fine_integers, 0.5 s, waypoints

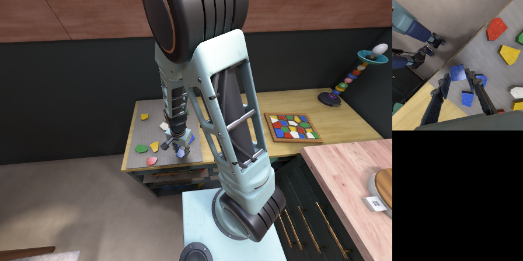R 329 170 893, 0 1 -100, 48 88 1, 44. Base. Head -6 54. Camera -8 128 1541, 58 -6 -81, -10 -100 0
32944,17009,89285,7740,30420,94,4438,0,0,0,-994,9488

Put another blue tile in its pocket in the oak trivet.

34598,-1857,89777,-142,31382,-36,3633,0,8,0,-1006,9461
